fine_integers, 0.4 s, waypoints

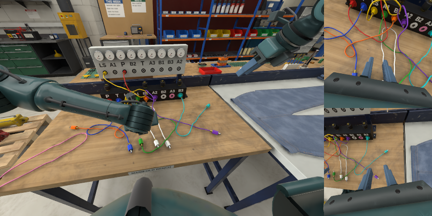R 459 -372 301, 51 13 -85, 25 -97 1, 32. L 447 27 103, 66 7 -75, 12 -99 1, 26. Base. Camera 114 -13 449, 77 -11 -63, -15 -99 0
45910,-37248,30060,-29372,-3823,-8417,3233,44743,2709,10252,-29042,-1758,-10972,2628,0,0,0

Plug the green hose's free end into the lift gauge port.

45920,-37224,30089,-29376,-3828,-8421,3233,40048,3492,5507,-28756,-2727,-10914,2628,4,0,0
